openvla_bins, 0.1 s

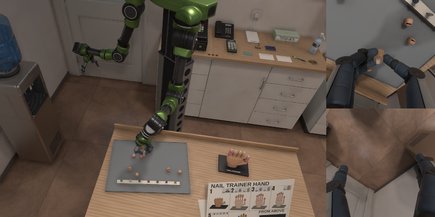R -610 -336 2136, -6 70 71, -72 46 -51, 126, tips 0 -75 146, 12 74 147, -12 74 147. L -111 248 1443, -6 70 71, -89 28 -35, 8, tips 0 12 144, 12 -13 146, -12 -14 146. Base. Camera 2182, 6 -70 -71

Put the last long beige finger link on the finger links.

128 128 128 128 128 128 255 128 128 128 128 128 128 128 128 128 154 127 121 130 121 121 1 128 128 128 128 128 128 128 128 128 128 128 128
